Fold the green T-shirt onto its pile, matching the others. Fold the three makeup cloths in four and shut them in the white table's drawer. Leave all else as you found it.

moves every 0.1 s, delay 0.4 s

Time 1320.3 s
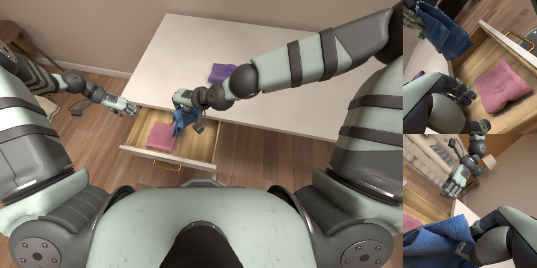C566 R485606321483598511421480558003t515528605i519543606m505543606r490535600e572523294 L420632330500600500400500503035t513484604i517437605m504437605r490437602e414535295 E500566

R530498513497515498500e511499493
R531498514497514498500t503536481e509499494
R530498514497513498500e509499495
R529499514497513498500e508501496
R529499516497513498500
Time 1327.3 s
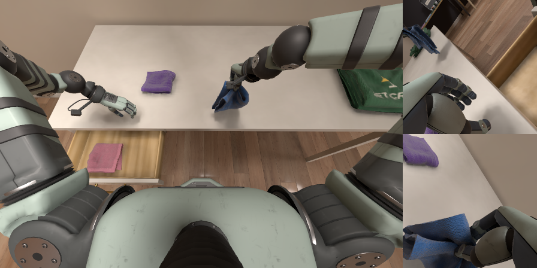C566 R530602343500600500477500597002t512527605i519542605m505543606r490536600e584518283 L420631330500600500400500503035t513484604i517437605m504437605r490437602e414535295 E500566

R488500514500502500500
R485500519500503500500
R483500521500503500500
R483500521501503500500
R484501520501504500500
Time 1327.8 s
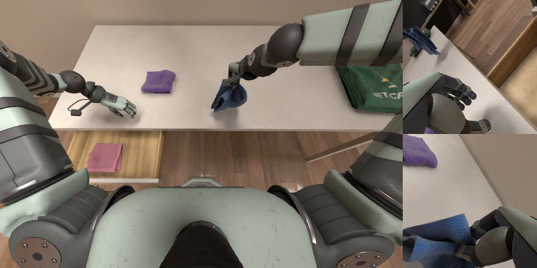C566 R527602347500600500479500598002t512527605i519542605m505543606r490536600e580518286 L420631330500600500400500503035t513484604i517437605m504437605r490437602e414535295 E500566

R485501521500504500500
R485501521500504500500
R485502521500504500500
R485502522501504500500
R486502522501504501500
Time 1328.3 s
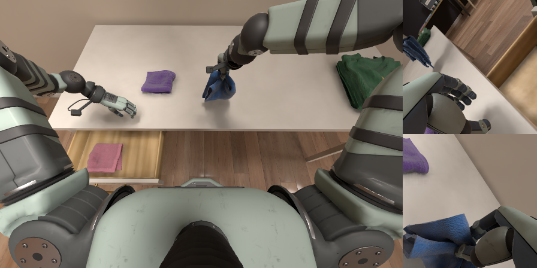C566 R518603359500600500486500599002t511527605i519541605m505543606r490536600e567521293 L420631330500600500400500503035t513484604i517437605m504437605r490437602e414535295 E500566

R486503521501503501500
R487504521501503500500
R487505522501503500500
R487505522502503500500
R488509519503503500500
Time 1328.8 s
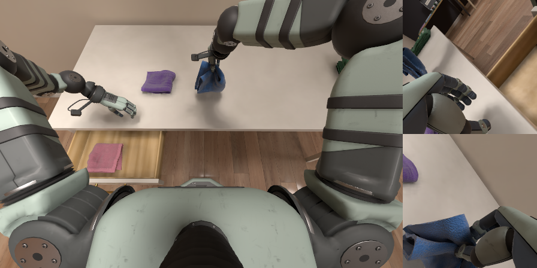C566 R510605372500600500492500600002t511527605i519541605m505543606r490536600e554527299 L420631330500600500400500503035t513484604i517437605m504437605r490437602e415535295 E500566

R491513514503504500500
R496518502504503500500
R500521490505501500500
R502522482505500501500
R501520479505500501500
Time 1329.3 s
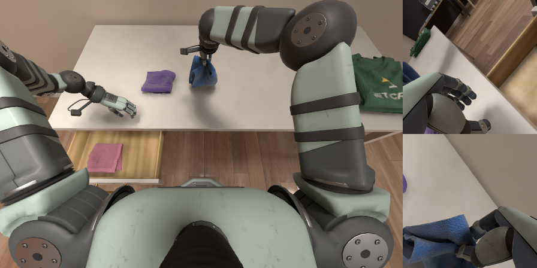C566 R503610383500600504499496600002t511527605i519541605m505543606r490536600e542536303 L420631330500600500400500503035t513484604i517437605m504437605r490437602e415535295 E500566

R501518478505500500500e506504503
R501517477505500500500
R501517477505500500500
R501517478504500500500
R501518477504500500500
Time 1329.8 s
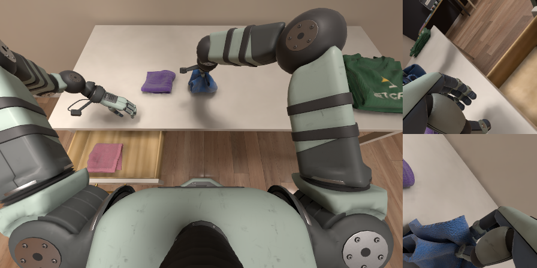C566 R502621375500599513499487599002t511527605i519542605m505544607r490536600e544538305 L420631330500600500400500503035t513484604i517437605m504437605r490437602e415535295 E500566

R501518478505500500500
R501519478504500500500
R501518478504500500500
R501517476505501500500
R501516476505501500500
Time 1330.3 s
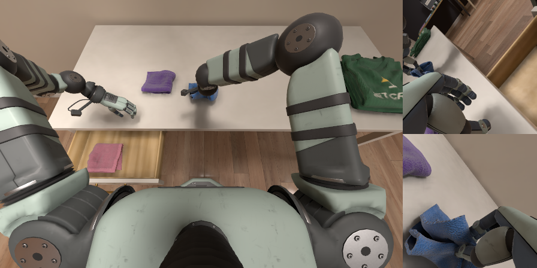C566 R502631364500598521499479598002t511528605i519542605m505544607r490536600e543540306 L420631330500600500400500503035t513484604i517437605m504437605r490437602e415535295 E500566

R501512480504500500500
R501507485503500500500
R502503492502500500500
hold
hold
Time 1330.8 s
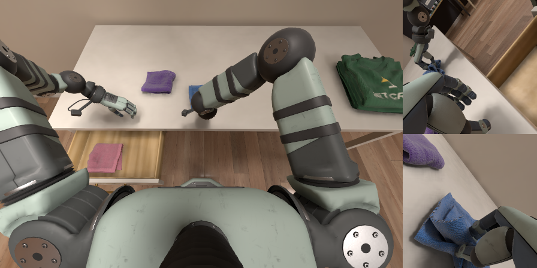C566 R502640352500596529499471596002t511528605i519542605m505544607r490536601e537546307 L420631330500600500400500503035t513484604i517437605m504437605r490437602e415535295 E500566

hold
R501499498498500500500t505532485i497482491m499489494r500501500
R501498497496500500500t503516494i499498498m499501498r499508501
R501498496494500500500t502495499i500515500m499514499r499523502
R501498496494500500500t502487500i500520500m500517499r498524502
R500498496495500501500t502485500i499520499m500515498r501518500
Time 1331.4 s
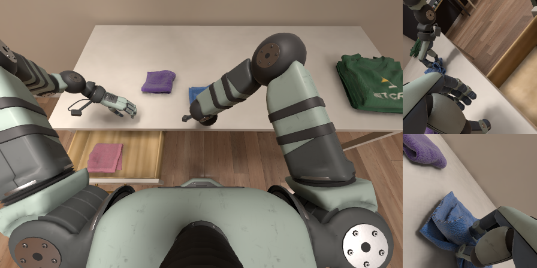C566 R502641351500595531499469595002t511528605i519542605m505544607r490536601e537546307 L420631330500600500400500503035t513484604i517437605m504437605r490437602e415535295 E500566

R500497496495500500500t501488500m500511499r501511499
R500498496494500500500t500496500i499505500m500505500r501505500
R501498496494500500500
R501498497495500500500i500499500
R501498497495500500500m500499500
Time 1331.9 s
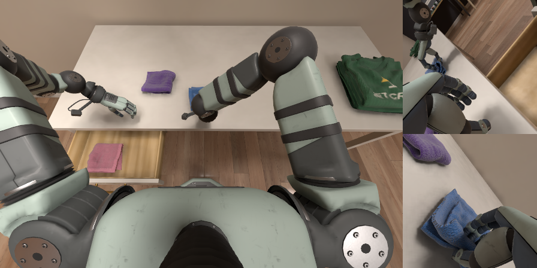C566 R502640349500598521500479598032t512517605i518562605m504561605r489560602e540544306 L420631330500600500400500503035t513484604i517437605m504437605r490437602e415535295 E500566

hold
hold
hold
R502492496498498500500t500497500i500504500m500504500r500503500 L507498503500497499500
R503485494495496500500r500504500 L514498508500493497500
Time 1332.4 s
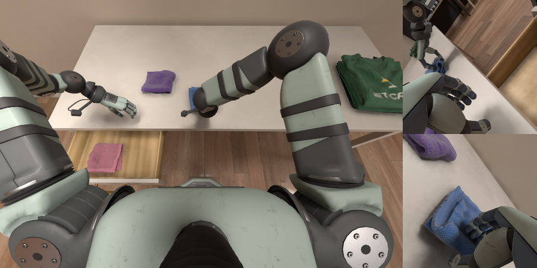C566 R502640347500599511499489599037t512515605i517564605m504564605r489564602e542542306 L420631330500600500400500503035t513484604i517437605m504437605r490437602e415535295 E500566

R503481496493493500500t500497500 L520497511501490495500
R501480498493489500500 L522497513501489495500
R500483500496486500500e524491497 L517498510501491496500
R500489501499484500500e523496498 L510499505500494497500
R500492502500483500500e521500499 L507499503500496498500
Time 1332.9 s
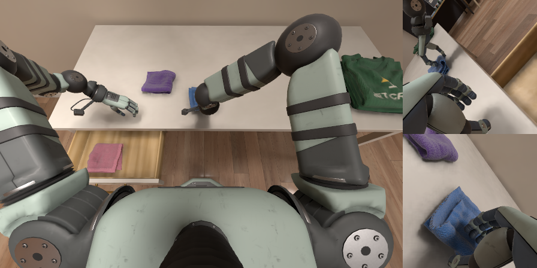C566 R503636345500600505495495600042t512512605i517567605m504567605r489567602e547537305 L424631333503600500400503496035t513484604i517437605m504437605r490437602e414535295 E500566

R500492503500482500500e520499498 L507499504501496498500
R500492505500482500500e518499498 L508499504501496498500
R500493506500483500500e516502499 L507499503500497499500
R499494506500483500500 L507499503500497499500
R499495506500482500500 L507499503501496498500
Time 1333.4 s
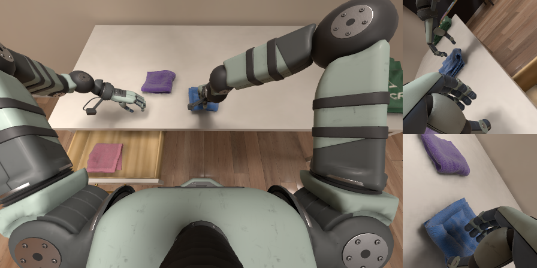C566 R502629346500600500467500594043t512512605i517568605m504568605r489568602e559533303 L431630338509600502402510483035t513484604i517437605m504437605r490437602e414535295 E500566

R499496506500482500500 L507499503501496498500
R498497507500483501500 L507499503500496499500
R497499508500483501500 L507499503500496499500
R495501509501483500500 L507499504501496498500
R492503510501483500500 L507499504501496498500
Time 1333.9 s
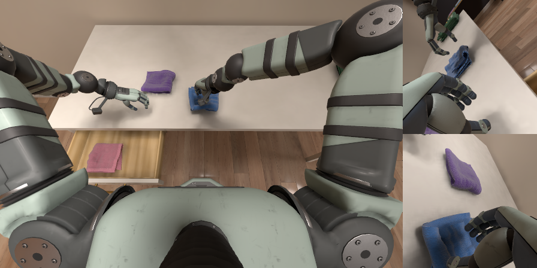C566 R501625350501600500438500578043t512512605i517568605m504568605r489568602e566534303 L435630340513599503404513476035t513484604i517437605m504437605r490437602e413535295 E500566

R490503512500482500500 L507500503501495499500
R489505513500482500500 L507500503501495499500
R488505514500483500500 L507499503501496499500
R488506513500484500500 L507499503501496499500
R488506512500483500500 L507500503501496499500
